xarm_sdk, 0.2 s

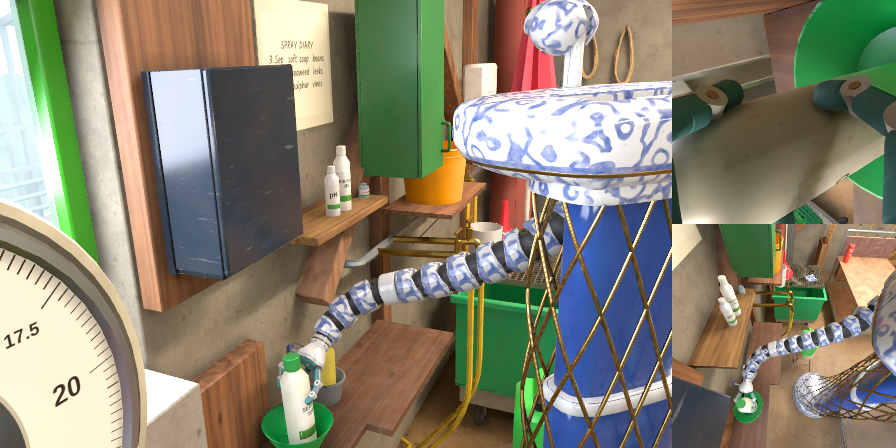R 353 643 1048, -46 69 -56, -19 -69 -70, 75, tips 0 -38 146, 30 13 144, -57 32 147. Camera -985 905 1921, 92 -28 -28, -31 -95 -5
arm.set_servo_cartesian([353.3, 642.9, 1047.8, -128.5, 26.6, 14.1])
arm.set_gripper_position(448)
arm.move_thumb(0.0, -38.4, 145.6)
arm.move_index(29.6, 13.4, 144.5)
arm.move_middle(-57.1, 32.2, 146.5)

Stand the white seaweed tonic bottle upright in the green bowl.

arm.set_servo_cartesian([353.7, 641.7, 1046.1, -128.7, 26.9, 14.0])
arm.set_gripper_position(361)
arm.move_thumb(0.0, -33.5, 144.7)
arm.move_index(9.8, 18.7, 138.9)
arm.move_middle(-25.4, 4.3, 141.8)
